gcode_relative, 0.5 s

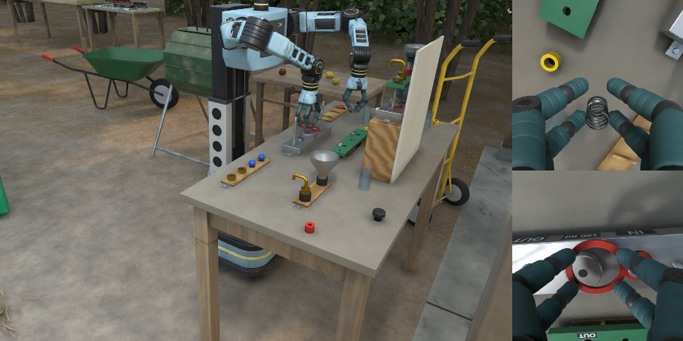R 375 -141 917, 0 1 -100, 6 100 1, 36, tips 19 -27 130, 19 25 131, -19 24 131, -19 -28 131. L 483 80 941, 0 0 -100, -90 -43 0, 16, tips 19 16 131, 19 -16 131, -19 -18 132, -19 18 132. Base. Camera 1026 -1556 1481, -47 75 -46, 84 54 3

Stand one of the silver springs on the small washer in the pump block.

T1 G91 G1 X10.4 Y-11.1 Z-6.8 A0.0 B-0.2 C-0.6 S21.3
T2 G91 G1 X0.2 Y0.3 Z-0.1 A0.0 B0.0 C0.0 S16.3
T2 M100 (middle) 0.0 2.2 -1.1
T2 M100 (ring) 0.0 -2.3 -1.4
